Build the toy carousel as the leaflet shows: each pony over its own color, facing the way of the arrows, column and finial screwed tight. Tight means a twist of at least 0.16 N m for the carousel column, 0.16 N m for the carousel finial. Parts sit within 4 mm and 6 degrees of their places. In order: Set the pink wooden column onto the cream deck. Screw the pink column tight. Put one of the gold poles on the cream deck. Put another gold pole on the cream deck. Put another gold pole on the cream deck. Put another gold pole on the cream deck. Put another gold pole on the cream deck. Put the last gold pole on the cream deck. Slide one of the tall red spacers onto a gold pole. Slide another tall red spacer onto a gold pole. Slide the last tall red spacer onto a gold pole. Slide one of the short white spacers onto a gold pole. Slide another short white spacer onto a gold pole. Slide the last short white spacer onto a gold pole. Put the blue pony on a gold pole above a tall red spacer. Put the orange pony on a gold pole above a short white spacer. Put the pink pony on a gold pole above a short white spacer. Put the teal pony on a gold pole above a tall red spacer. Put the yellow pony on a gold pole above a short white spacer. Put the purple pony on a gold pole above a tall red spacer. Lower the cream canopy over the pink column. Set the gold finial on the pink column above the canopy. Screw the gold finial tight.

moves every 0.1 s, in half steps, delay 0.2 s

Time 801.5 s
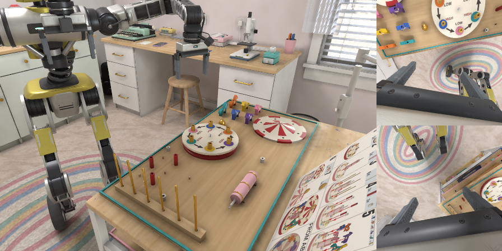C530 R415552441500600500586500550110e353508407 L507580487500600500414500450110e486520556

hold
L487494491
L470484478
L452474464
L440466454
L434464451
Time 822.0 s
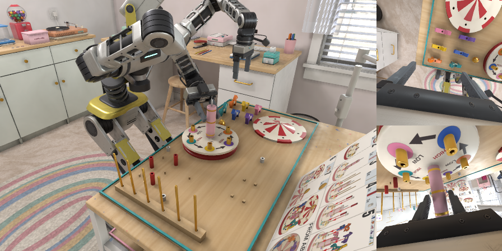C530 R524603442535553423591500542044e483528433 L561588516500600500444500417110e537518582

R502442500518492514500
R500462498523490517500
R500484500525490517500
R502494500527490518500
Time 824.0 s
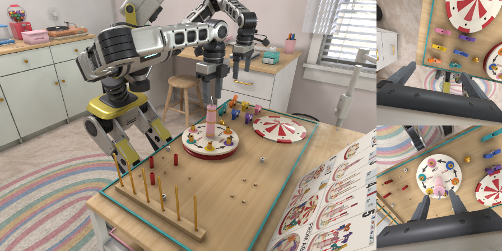C530 R523585443501600499571500571048e462534404 L561588516500600500444500417110e537518582

hold
hold
hold
hold
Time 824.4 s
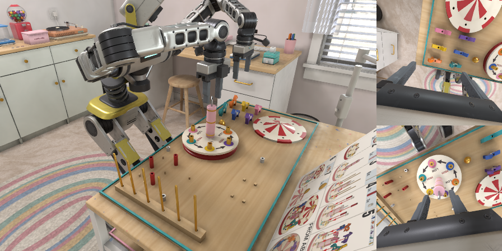C530 R523585443500600500570500571048e462534405 L561588516500600500444500417110e537518582

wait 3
R500516502
R500534502e501508496
R498542500502500500500e501510496
R498542500e501516494
R500534500
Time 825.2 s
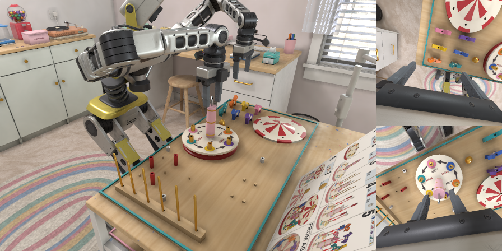C530 R523590443500600500570500571048e463535404 L561588516500600500444500417110e537518582

R500522500
R500510500
R500504500
hold
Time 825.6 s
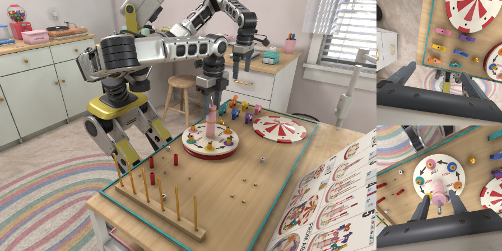C530 R523596443500600500570500571048e463538403 L561588516500600500444500417110e537518582

R500500500500500500477
hold
hold
hold
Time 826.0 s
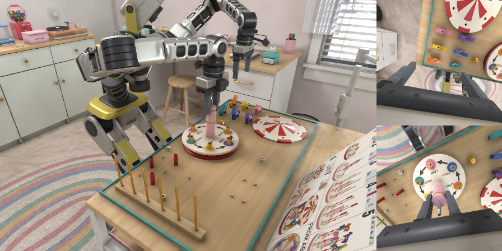C530 R523596443500600500570500571031e463538403 L561588516500600500444500417110e537518582

R500500500500500500492
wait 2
R500500500500542500500
R500500500500586500500
R500500500500600500500
R500500500500600500500e497478507
R500500500500602500500
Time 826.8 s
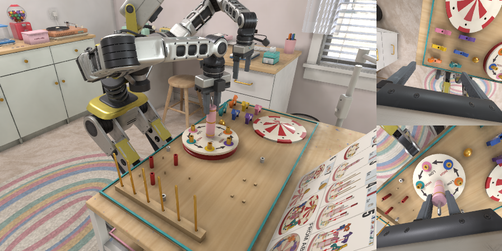C530 R523596443500600500589500546031e463537403 L561588516500600500444500417110e537518582

R500500500500602500500
R500500500500602500500
R498500500500602500500e496476511
R498500500500602500500
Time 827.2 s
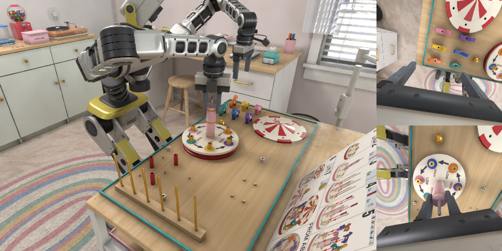C530 R523596443500600500596500472031e462533405 L561588516500600500444500417110e537518582

R498500500500602500500
R500500500500602500500
R500500500500602500500e497474516
R498500500500602500500
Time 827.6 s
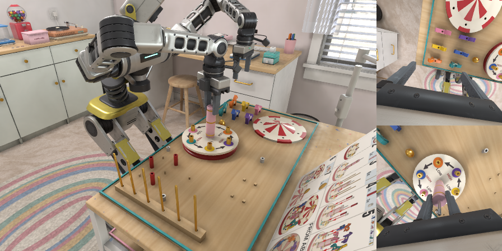C530 R523597443500600500549500413031e462528407 L561588516500600500444500417110e537518582

R498500502500602500500
R500500502500602500500
R500500502500602500500e498472520
R500500502500602500500
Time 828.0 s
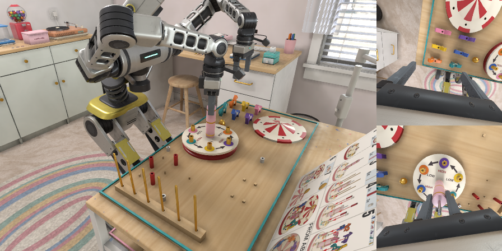C530 R523597443500600500474500403031e461523411 L561588516500600500444500417110e537518582

R500500502500602500500
R500500502500602500500
R500500502500602500500
R500500502500602500500e499486516
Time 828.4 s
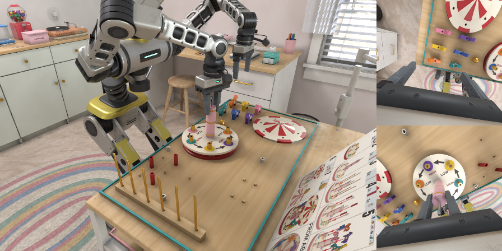C530 R523597443500600500414500449031e461518415 L561588516500600500444500417110e537518582

R500500502500602500500e499496506
R500500502500602500500e499494506
R500500500500596500500
R502500500500560500500
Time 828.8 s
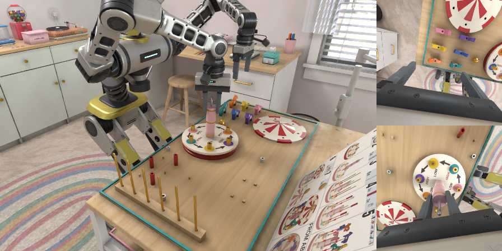C530 R523597443500600500403500523031e461515419 L561588516500600500444500417110e537518582

hold
hold
hold
R500500500500500500512
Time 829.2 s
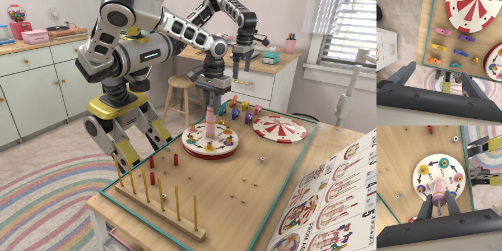C530 R523597443500600500423500564031e461513421 L561588516500600500444500417110e537518582

hold
hold
hold
R500500500500474500500
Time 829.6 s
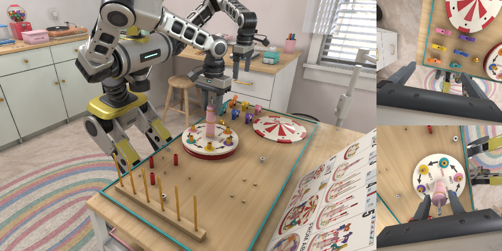C530 R523597443500600500423500564043e461513421 L561588516500600500444500417110e537518582

R500500500500430500500
R500500500500400500500
R500500500500392500500
R500500500500390500500
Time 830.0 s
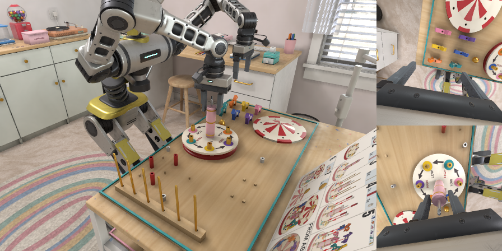C530 R523597443500600500406500534043e461514419 L561588516500600500444500417110e537518582

R500500500500390500500
R500500500500390500500
R500500500500390500500
R500500500500390500500e501522484
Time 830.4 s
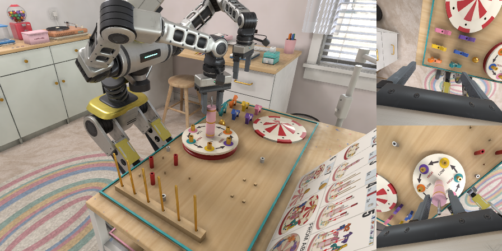C530 R523597443500600500411500454043e461521412 L561588516500600500444500417110e537518582

R500500500500390500500
R500500500500390500500
R500502500500390500500
R500500500500390500500e500520488
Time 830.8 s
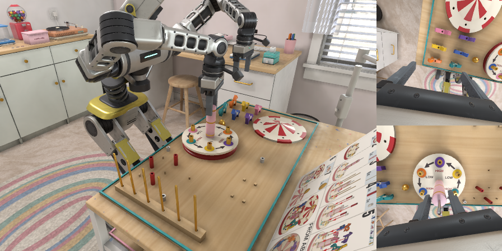C530 R523596443500600500475500403043e462526408 L561588516500600500444500417110e537518582

R500500500500390500500
R500500500500390500500
R500502500500390500500
R500500500500390500500e500516492
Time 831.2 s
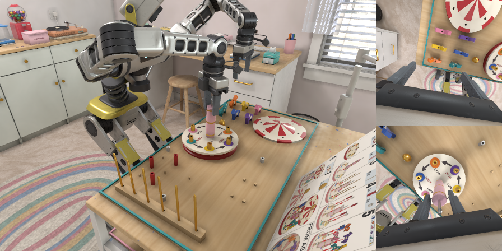C530 R523596443500600500554500416043e462532406 L561588516500600500444500417110e537518582

R500500500500390500500
R500500500500390500500
R500500500500390500500
R500500500500390500500e503514496
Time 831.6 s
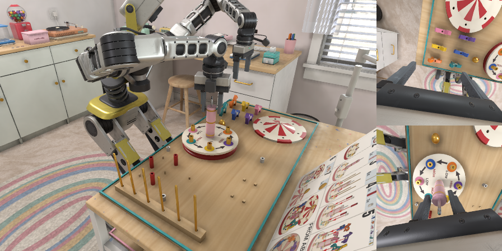C530 R523597443501600500599499484043e463536404 L561588516500600500444500417110e537518582

R500500500500390502500
R500500500500390502500
R500500500500390500500
R500500500500390500500e501512496
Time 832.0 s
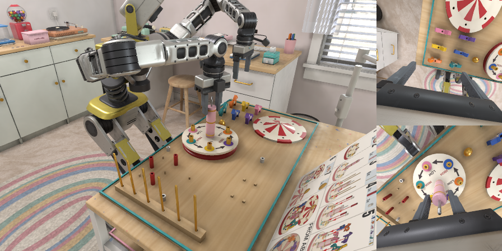C530 R523596443500600500579500562043e463540403 L561588516500600500444500417110e537518582

R500500500500390500500
R500500500500390500500
R500502500500390500500
R500500500500414500500e504506501
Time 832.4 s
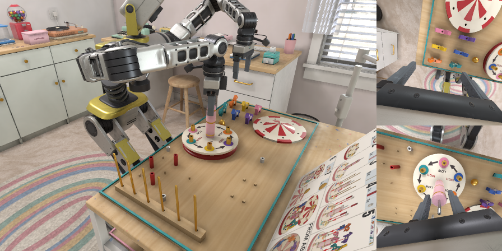C530 R523596443500600500507500600043e464543402 L561588516500600500444500417110e537518582

R500500500500458500500
hold
hold
R500500500500502500482
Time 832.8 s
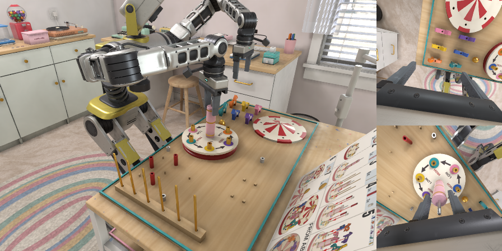C530 R523596443500600500458500591043e464545401 L561588516500600500444500417110e537518582

hold
hold
hold
R500500500500524500492
R500500500500568500500
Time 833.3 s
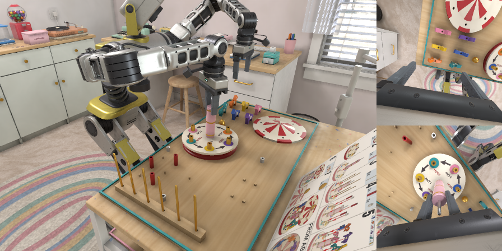C530 R523596443500600500459500591031e464545401 L561588516500600500444500417110e537518582

R500500500500600500500
R500500500500610500500e497482504
R500500500500610500500
R500500500500610500500
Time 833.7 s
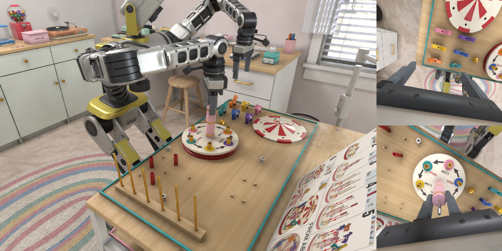C530 R523596443500600500502500600031e464544401 L561588516500600500444500417110e537518582

R500500500500610500500
R500500500500610500500e497482506
R500500500500610500500
R500500500500610500500
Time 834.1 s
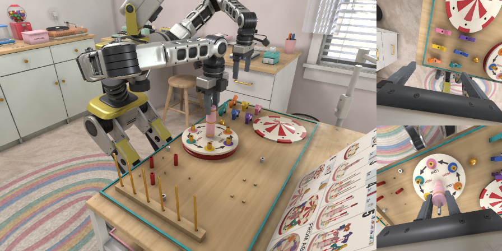C530 R523597443500600500575500566031e464541402 L561588516500600500444500417110e537518582

R500500500500610500500e497480506
R500500500500610500500
R500500500500612500500
R500500500500612500500e497480507
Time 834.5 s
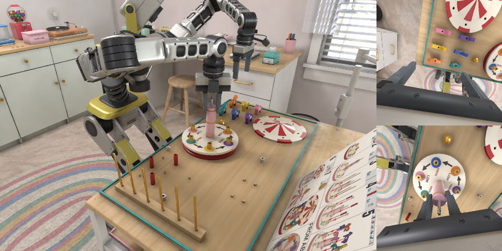C530 R523597443500600500599500489031e463537403 L561587516500600500444500417110e537518582

R500500500500610500500
R500500500500610500500
R500500500500610500500e496476511
R500500500500610498500
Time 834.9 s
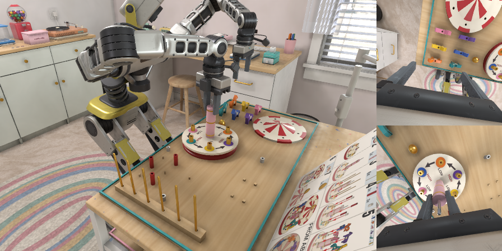C530 R523597443500600500559500419031e462533405 L561588516500600500444500417110e537518582

R500500500500610498500
R500500500500610500500
R500500500500610500500e497472516
R500500500500610500500
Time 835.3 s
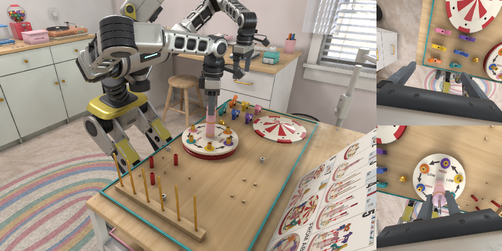C530 R523597443500600500480500402031e462528408 L561588516500600500444500417110e537518582

R500500500500610500500
R500500500500610500500
R500500500500610500500e497470526
R500500500500612500500
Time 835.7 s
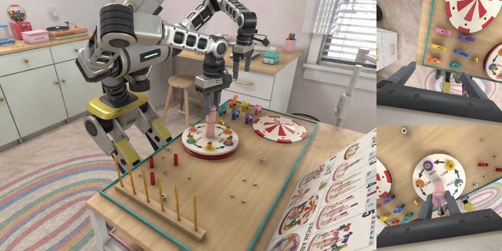C530 R523597443500600500414500449031e461522411 L561588516500600500444500417110e537518582

R500500500500612500500
R500500500500610500500
R500500500500584500500
R500500500500540500500
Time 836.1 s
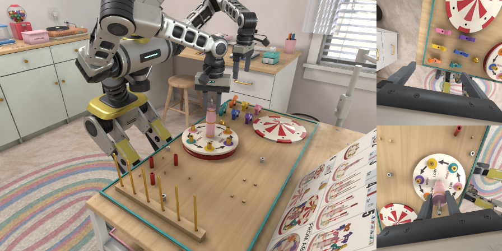C530 R523597443500600500405500530031e461516417 L561588516500600500444500417110e537518582

hold
hold
R500500500500500500513
hold
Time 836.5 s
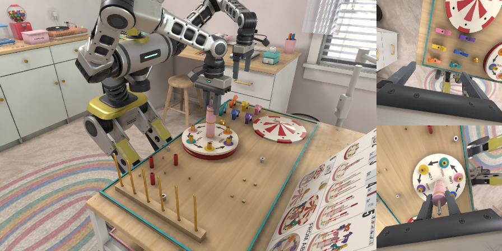C530 R523597443500600500423500564031e461514420 L561588516500600500444500417110e537518582

hold
hold
R500500500500492500500
R500500500500454500500
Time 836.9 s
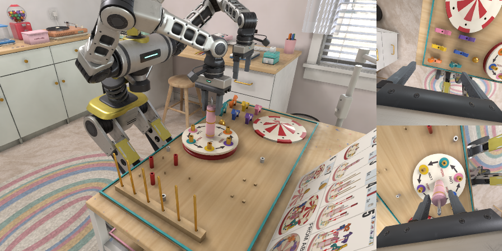C530 R523597443500600500423500564044e461514420 L561588516500600500444500417110e537518582

R500500500500412500500
R500500500500394500500
R500500500500390500500
R500500500500390500500
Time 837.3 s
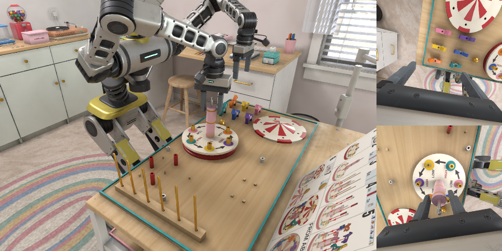C530 R523597443500600500403500524044e461516417 L561588516500600500444500417110e537518582

R500502500500390500500e502522480
R500500500500390498500
R500500500500390498500
R500500500500390500500
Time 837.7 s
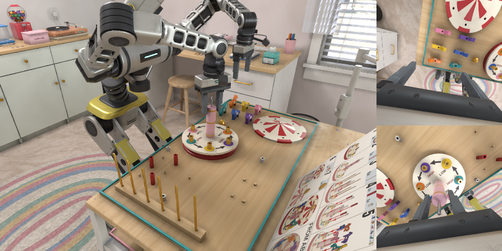C530 R523597443500600500417500445044e461522411 L561587516500600500444500417110e537518582

R500500500498390500500
R500500500500390500500e502520490
R500502500500390500500
R502500500500390500500
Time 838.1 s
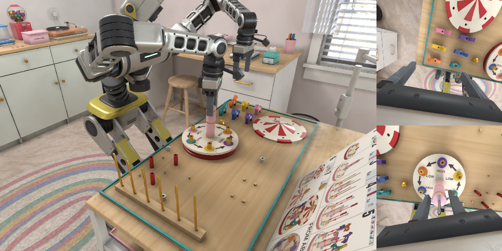C530 R523597443500600500485500401044e462528407 L561588516500600500444500417110e537518582

R500500500500390500500
R500500500500390500500
R500500500500390500500e503514494
R500500500500390500500
